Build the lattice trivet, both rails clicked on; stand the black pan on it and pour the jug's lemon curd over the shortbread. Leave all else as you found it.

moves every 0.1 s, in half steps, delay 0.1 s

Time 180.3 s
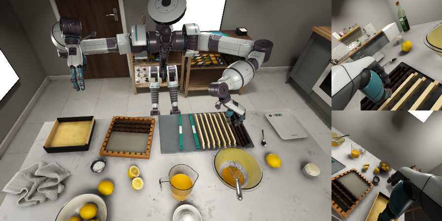C544 R394638450500600500510500401119t521486652i530630654m506630655e330646551 L605709438508600499402508516014t522459653i530425655m506424655e651637524

L593522502499474497500e520514530
L577538502499480497500e513518519
L553532500498486499500
L532524500498492499500
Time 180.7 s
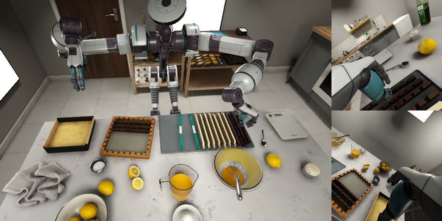C544 R394638450500600500510500401119t521486652i530630654m506630655e330646550 L624714438508600500400508499014t522459653i530425655m506424655e655639530

L515512502
L504504500
hold
hold
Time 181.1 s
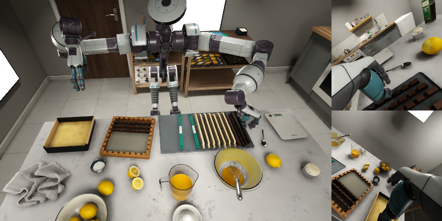C544 R394638450500600500510500401119t521486652i530630654m506630655e330646550 L627716438508600500400508496014t522459653i530425655m506424655e656641532

L489500503501498498500
L480502507502496497500
L474506510502494497500
L474508510501494498500
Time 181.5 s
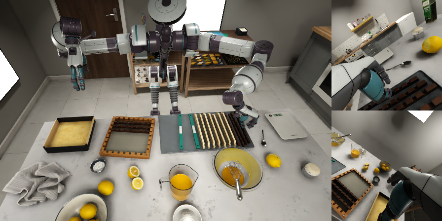C544 R394638450500600500510500401119t521486652i530630654m506630655e330646550 L625717439510599501401510495014t522459653i530425655m506424655e655641530

L483508506501496498500
L493506501
L494504499
L489502499
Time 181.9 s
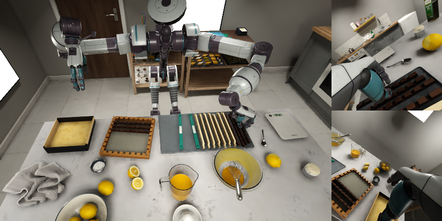C544 R394638450500600500510500401119t521486652i530630654m506630655e330646550 L621718440511599501401511492014t522459653i530425655m506424655e654642528

L485502498
L480502498e492490489
L479502497t500501501e490488485
L479502497t500502501e490488485
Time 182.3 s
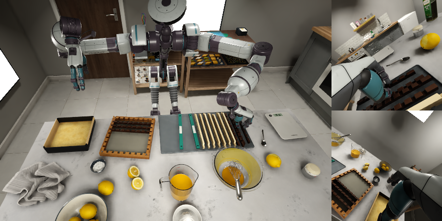C544 R394638450500600500510500401119t521486652i530630654m506630655e330646551 L618718440511599501401511492014t522458653i530425655m506424655e652642526

L482502499e492488489
L487500499e493484492
L494496499t499503500e496488495
L503492499t499504500e501488503
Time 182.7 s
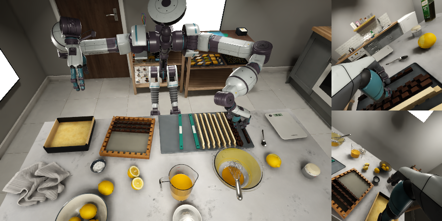C544 R394638450500600500510500401119t521486652i530630654m506630655e330646550 L614718440511599501401511492014t522459653i530425655m506424655e650639523

L520492502t500501500
L535492503500502500500
L545498505500504500500t500499500
L551498503500504500500
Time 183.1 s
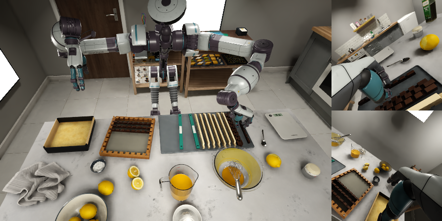C544 R394639450500600500510500401119t521486652i530630654m506630655e330645551 L619716440511599501401511493016t521461653i530425655m506424655e652637525

L545500502500504500500
L531500501
L517500503e506496510
L504500500e501492503
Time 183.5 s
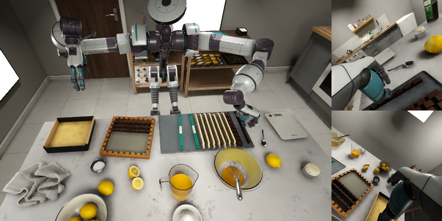C544 R394638450500600500510500401119t521486652i530630654m506630655e330645551 L628716440511599501401511495015t521460653i530425655m506424655e655638531

Re500502500
hold
hold
L503502499499500502500
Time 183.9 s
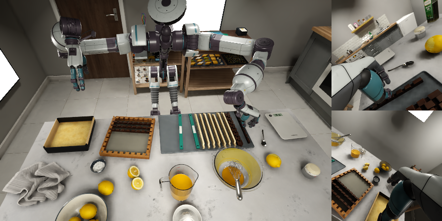C544 R394639450500600500510500401119t521486652i530630654m506630655e330646550 L628717440511599501401511495015t521460653i530425655m506424655e655638531

L502510501498500503500
L502512501
L500508500
L496504500
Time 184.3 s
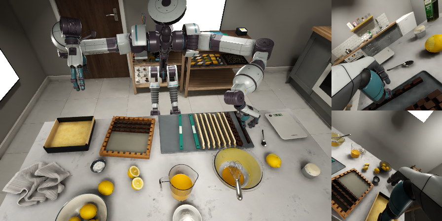C544 R394638450500600500510500401119t521486652i530630654m506630655e330646550 L628718440510600500401510495015t521460653i530425655m506424655e656638532

L491504500
L488504500
L487502499
L492498498
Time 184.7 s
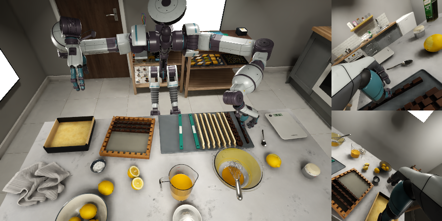C544 R394638450500600500510500401119t521486652i530630654m506630655e330646550 L626718440509600500401509495014t521459653i530425655m506424655e656639532

L495494497
L488492489
L477494480e484488475
L474498476
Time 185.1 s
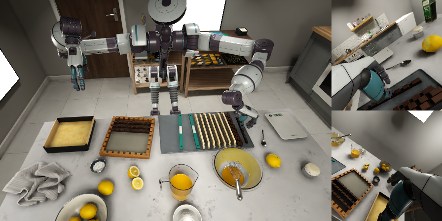C544 R394638450500600500510500401119t521486652i530630654m506630655e330646550 L624717439509600500401509495015t521460653i530425655m506424655e655638530

L479500479499500502500
L488502489
hold
hold
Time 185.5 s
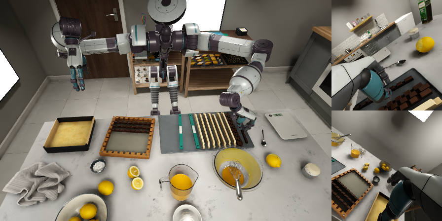C544 R394639450500600500510500401119t521486652i530630654m506630655e330646551 L620717435509600500400509495015t521460653i530425655m506424655e652637525

hold
L500488500
L500476500501502498500
L500466500
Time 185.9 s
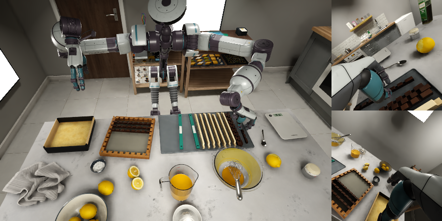C544 R394638450500600500510500401119t521486652i530630654m506630655e330646551 L620715435509600500400509496015t521460653i530425655m506424655e652637525

L499468502500504500500
L499492502500504500500
L502522501500504500500
L500534500
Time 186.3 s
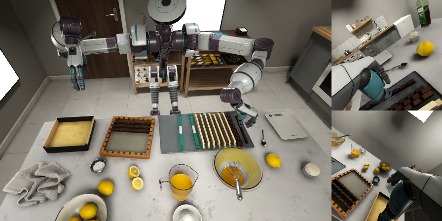C544 R394638450500600500510500401119t521486652i530630654m506630655e330646551 L620711436509600500400509498015t521460653i530425655m506424655e652636527

L500526500500502500500e499506497
L500514500e497500496
Le500500500
hold
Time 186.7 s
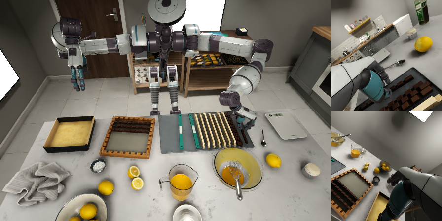C544 R394638450500600500510500401119t521486652i530630654m506630655e330647550 L620717436509600500400509500015t521460653i530425655m506424655e652637526

hold
L500506500
L499512497
L499518497
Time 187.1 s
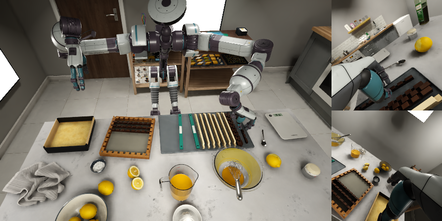C544 R394638450500600500510500401119t521486652i530630654m506630655e330646550 L620717436509600500400509499015t521460653i530425655m506424655e652637526

L498518499
L499518502
L500514500
hold
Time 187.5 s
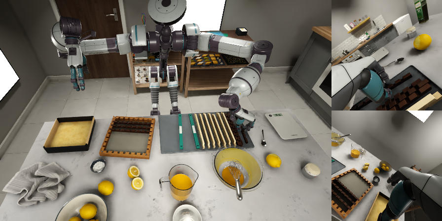C544 R394638450500600500510500401119t521486652i530630654m506630655e330646550 L620721435509600500400509499015t521460653i530425655m506424655e652639525

hold
hold
Lt500497500i500503500m500504500
Lt500495500i500505500m500505500
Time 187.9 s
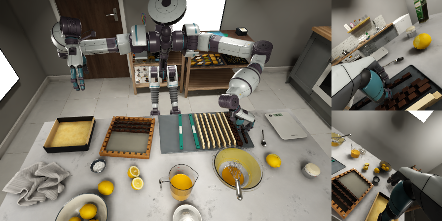C544 R394638450500600500510500401119t521486652i530630654m506630655e330646550 L620721435509600500400509500015t521460653i530425655m506424655e652640525

Li500505500m500505500
Lt500499500i500501500m500501500
Lt501495499i500502499m500501499
Lt501491497i500505498m500502498
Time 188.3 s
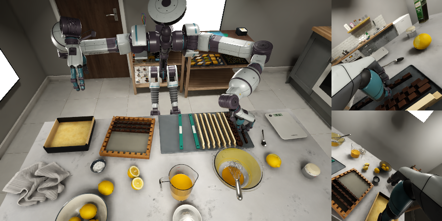C544 R394638450500600500510500401119t521486652i530630654m506630655e330646550 L620721435509600500400509500008t521457653i530428655m506428655e652640525

Lt501489496i499507497m500503498
hold
Lt501490497i500507498m500505499
L500498500i500507498
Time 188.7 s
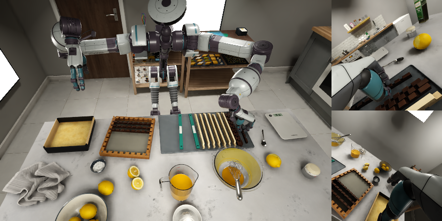C544 R394638450500600500510500401119t521486652i530630654m506630655e330646550 L620721435509600500400509500006t521455652i529429654m506429654e652640525

L500492500
L500484500
L497470501e499480502
L493452501500502500500
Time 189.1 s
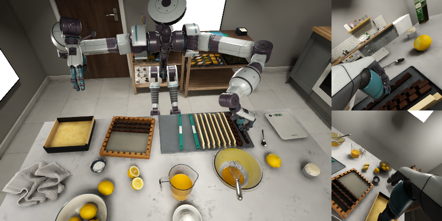C544 R394638450500600500510500401119t521486652i530630654m506630655e330646550 L620719435509600500400509499000t522449651i530433653m506433653e652639526

L478448499500506500500t501496499i500503499
L457462499500510500500t500507502i500496501m500497501
R500500500 L434478495501516498500t500503501i500498501m500499501
L412492494503522499500t500498500i500502500m500501500e476486466
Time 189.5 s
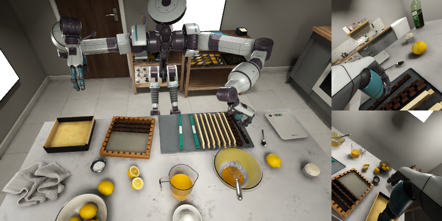C544 R394638450500600500510500401119t521486652i530630654m506630655e330646550 L614710435509600499401509505000t522451652i530432653m506432654e651635525

L397500495503526499500t501493498i500505499e467488456
L390500496500528500500t500503502i500499501m500498501e464490454
L388500495500530500500t499505502e460492452
L389498493502530501500e455494450
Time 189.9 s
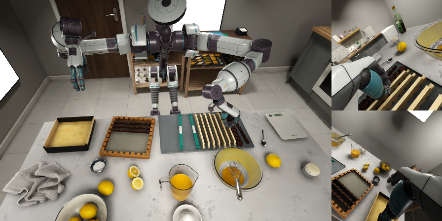C544 R394639450500600500510500401119t521486652i530630654m506630655e330646550 L592709434510599498404510524000t522451653i530432654m506432654e645633517

L406500496502524501500t500501500i500499500e462494458
L451500498
hold
L503500499
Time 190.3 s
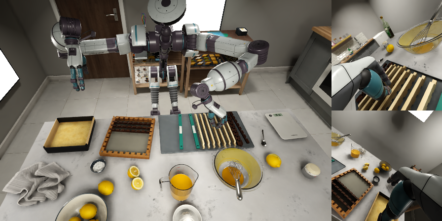C544 R393639450500600500510500401119t521486652i530630654m506630655e330646550 L576709433510599498408510537002t521453653i530431655m506430655e637631508

hold
hold
L500500500
Lt500502500i500498500m500498500
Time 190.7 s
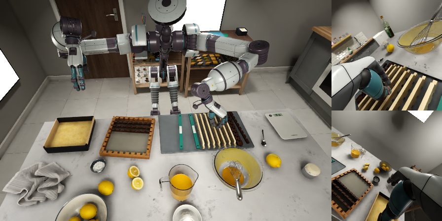C544 R394638450500600500510500401119t521486652i530630654m506630655e330646550 L576709433510600498408510537003t521453653i530431655m506430655e637631508

L506498501500496500500t500506500i500495500m500495500
L513494505500492500500t500506500i500494500m500494500
Re500502500 L525494509501486503500m500496500e508482511
L534496512500480504500e509472517
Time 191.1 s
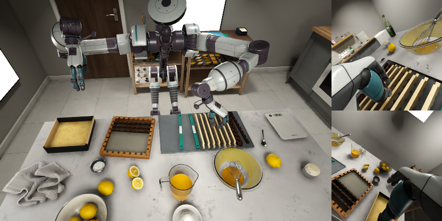C544 R394638450500600500510500401119t521486652i530630654m506630655e330646550 L578709434509600498406510533013t521459653i530425654m506425655e638631509

L548496516500474504500e517482523
L556500518502470505500e524498527
L561500518502468505500
L558506519502468505500e520498525
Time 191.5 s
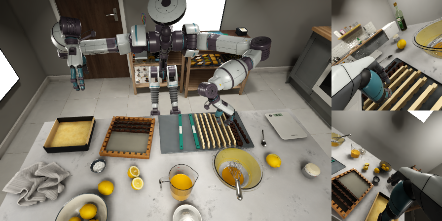C544 R394638450500600500510500401119t521486652i530630654m506630655e330647550 L588708437505600499401505514015t521459653i530424655m506424655e641628514

L549518518500472504500e515486522
L539522513500478504500e508492514
L525524509501484503500
L514516503500490500500
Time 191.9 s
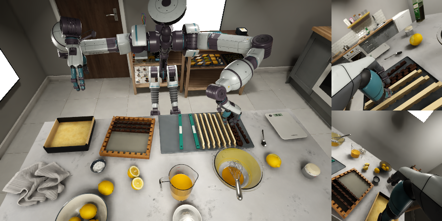C544 R394639450500600500510500401119t521486652i530630654m506630655e330646550 L598712441502600500400502495015t521459653i530424655m506424655e645627518

L508508502
hold
hold
hold
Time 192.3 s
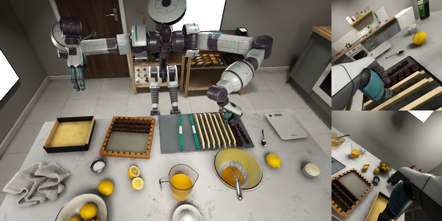C544 R394638450500600500510500401119t521486652i530630654m506630655e330647550 L599713441502600500400502492015t521459653i530424655m506424655e646628519

L501508498
L502514497500502500500
L501518498
L500518500
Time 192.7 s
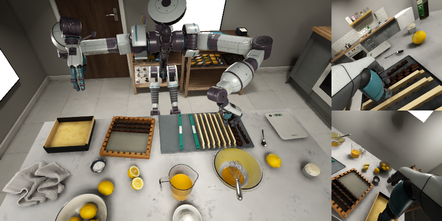C544 R394638450500600500510500401119t521486652i530630654m506630655e330647550 L600715441502600500400502493015t521459653i530424655m506424655e646629519

L500516500
L500514500
hold
hold
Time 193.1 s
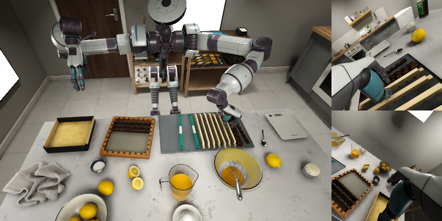C544 R394638450500600500510500401119t521486652i530630654m506630655e330647550 L600719441502600500400502493015t521460653i530424655m506424655e646631518

hold
L498500499t500498500i500501500m500502500
Lt500495500i500505500m500506500
L498500499
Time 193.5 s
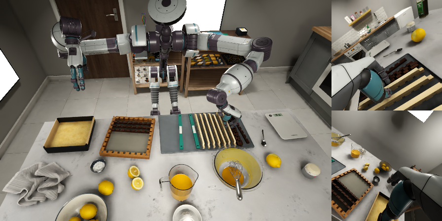C544 R394638450500600500510500401119t521486652i530630654m506630655e330647550 L599719441502600500400502493013t521459653i530425655m506425655e646631518

L498498499t500498500i500502500m500501500
L500490500t501492497i500504498m500502498
L500476500t502483494i500509496m501505497
L500458500t502482494i500511496m501506497e501476507
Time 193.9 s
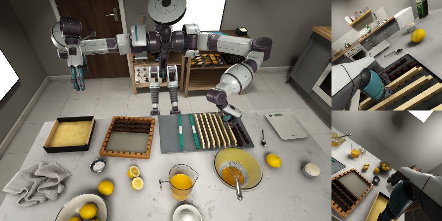C544 R394639450500600500510500401119t521486652i530630654m506630655e330647550 L599717441502600500400502493006t522455653i530428654m506429654e645631518

L502446501t502483494i499511496m501507497
L510452499t502482493i499512495m500507497
L524470498
L550488493i500512496
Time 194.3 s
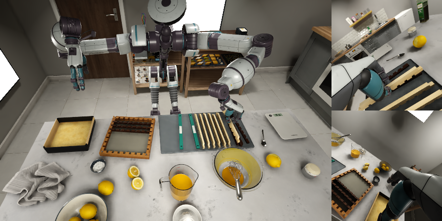C544 R394638450500600500510500401119t521486652i530630654m506630655e330646550 L601707441502600500400502493004t522454652i529429654m506429654e646626520

L571496492502500501500
L591500489503500499500e525502537
L603500489e524500539
L608500487501502498500e524504539
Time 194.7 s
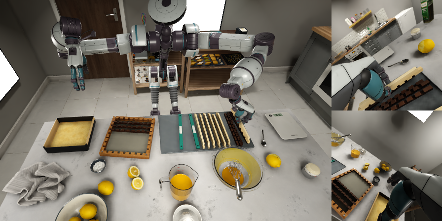C544 R394638450500600500510500401119t521486652i530630654m506630655e330646550 L617706439502600502400502493004t522454652i530429654m506429654e651627527

L605506488503502499500e523512536
L594514488e518512529
L578528491501500498500t501483494e513514519
L552528493
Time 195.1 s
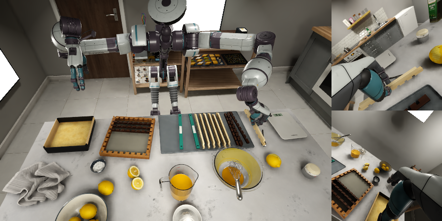C544 R394638450500600500510500401119t521486652i530630654m506630655e330646550 L638709436502600504400502494004t522454652i530429654m506429654e656629534

L530524496
L513512498
L504504500
hold
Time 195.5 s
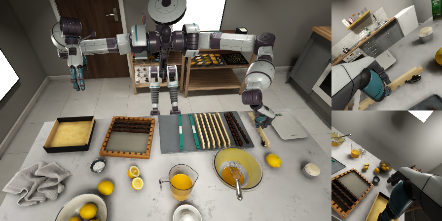C544 R394638450500600500510500401119t521486652i530630654m506630655e330646550 L644713436503600504400503494004t522454652i530429654m506429654e657631536

Lt501484495i500511496
L498500499499500497500
L499504497497502494500
L497508496494504490500
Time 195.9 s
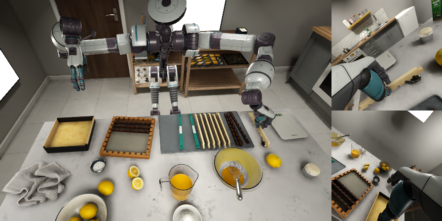C544 R394638450500600500510500401119t521486652i530630654m506630655e330646550 L644713435504600503400504494004t522454653i530429654m506429654e657631536

L497514496496502491500t501485495i499510496m500506498
L499518497
L500520500498500499500i499509497
L502518501t501486495m501505498
